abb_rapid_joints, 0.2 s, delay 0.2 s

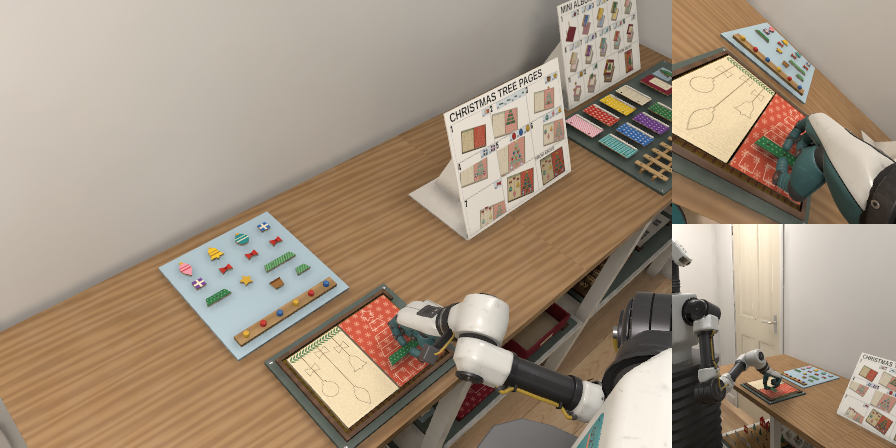R joints -24 20 131 -3 -73 37, 314 -321 30, 0 0 -100, 93 -38 0, 4, tips 18 33 106, 18 59 108, 7 45 63, -10 42 56, -22 42 51. Torso joints 365. Base. Camera 230 367 1008, 25 -66 -71, -90 -43 9
MoveAbsJ [-24.4,20.5,131.0,-2.9,-72.6,36.6], vmax, fine, tool0;
g_MoveTo 4.3;
Set_thumb [17.8,32.6,106.4];
Set_index [18.1,59.3,108.4];
Set_middle [6.5,44.7,63.1];
Set_ring [-10.4,42.2,56.0];
Set_little [-22.1,41.6,50.7];
Set_torso [365.0];
Set_base [0.0,0.0,0.0];

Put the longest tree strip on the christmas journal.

MoveAbsJ [-24.6,20.2,130.3,-3.2,-71.8,36.4], vmax, fine, tool0;
g_MoveTo 0.0;
Set_thumb [17.7,37.5,103.5];
Set_index [19.2,52.0,104.6];
Set_middle [6.5,44.7,63.0];
Set_ring [-10.6,42.4,55.8];
Set_little [-21.8,41.6,50.5];
Set_base [0.0,0.1,0.0];
